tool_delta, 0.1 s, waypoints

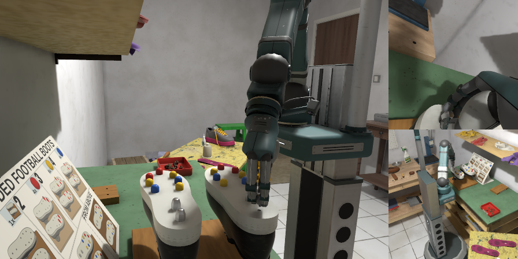R 116 201 450, 0 100 0, -42 0 -91, 8, tips 15 36 124, 24 59 125, 6 57 125. Base. Camera 409, 0 19 98, 100 -1 0

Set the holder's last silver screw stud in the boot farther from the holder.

R500500512500500500492t501510497i499495499m500496498 B500500500
